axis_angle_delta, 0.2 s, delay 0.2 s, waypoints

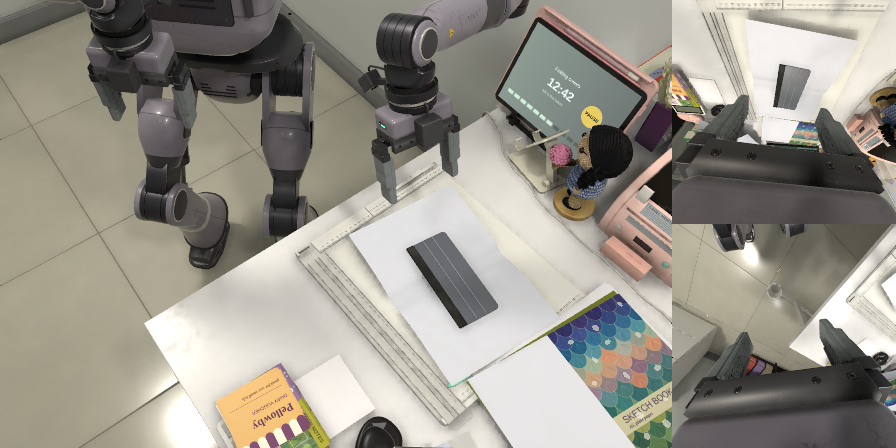R 399 62 1011, 0 0 -100, 0 100 0, 94. L 404 445 935, 27 21 -94, -59 81 1, 94. Camera 947 399 1601, -56 -8 -83, -14 99 0

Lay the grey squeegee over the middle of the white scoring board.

done
